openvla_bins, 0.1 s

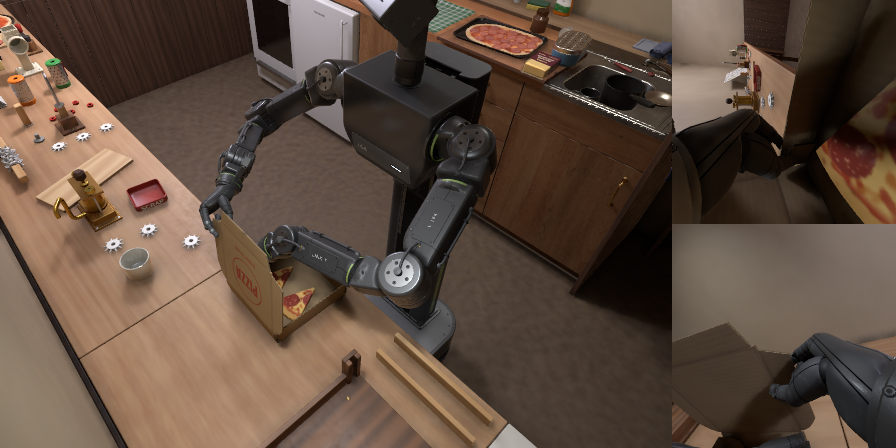R -262 17 1052, 35 90 -26, -88 22 -43, 6, tips 12 26 104, 13 54 106, 5 36 62, -8 34 55, -19 34 49. L -244 128 1166, -49 83 27, 64 56 -53, 0, tips 12 -33 103, 14 -46 104, 6 -38 52, -9 -37 47, -19 -36 43. Base. Camera 970, -1 -69 -73

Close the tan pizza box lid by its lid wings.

128 128 128 128 128 128 16 128 128 128 128 128 128 128 128 128 128 128 128 129 128 129 128 128 128 128 128 128 0 128 128 128 128 128 128 128 128 128 128 128 128 128 128 128 128 128 128
